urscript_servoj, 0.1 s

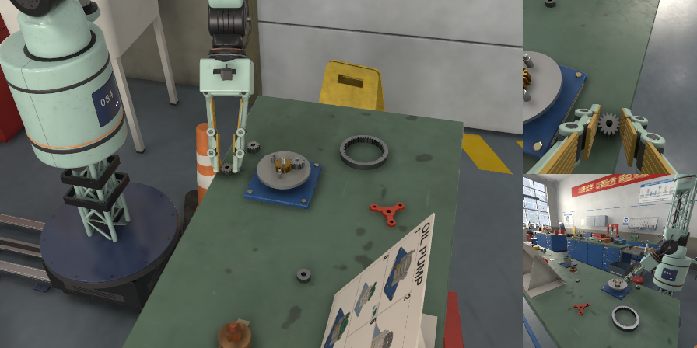R joints 4 44 137 -107 38 2, 591 -236 31, 13 -60 -79, -98 -21 0, 32. Torso joints 155. Camera 1037 -1242 952, -25 71 -66, 95 29 -5
servoj([0.0628, 0.7677, 2.3959, -1.8729, 0.6683, 0.0409])
rq_move(208)
set_torso([0.155])

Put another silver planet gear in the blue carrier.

servoj([0.0617, 0.7398, 2.3953, -1.8377, 0.6612, -0.0023])
rq_move(225)
